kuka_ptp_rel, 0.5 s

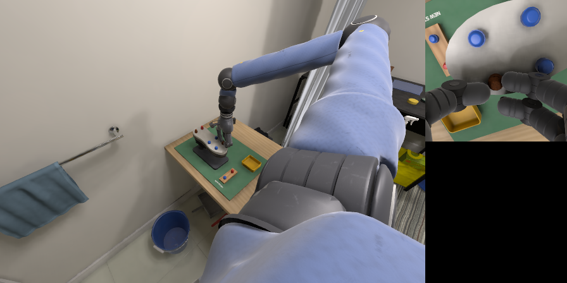R joints -26 99 4 115 -66 -2 150, 506 -643 164, 0 0 -100, 84 -54 0, 9, tips 0 -18 159, 15 15 161, -15 13 160. Torso joints 828. Base. Head -50 44. Camera 106 -73 847, 46 -55 -70, -76 -65 0

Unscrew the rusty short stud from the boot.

PTP_REL {A1 -0.59, A2 1.31, A3 -0.58, A4 -0.25, A5 1.54, A6 0.84, A7 -13.22}
GRIP(0.0)
SET_thumb({thumb_x 0.0, thumb_y 6.3, thumb_z -3.1})
SET_index({index_x 0.0, index_y -2.2, index_z -1.7})
SET_middle({middle_x 0.0, middle_y -4.1, middle_z -2.9})
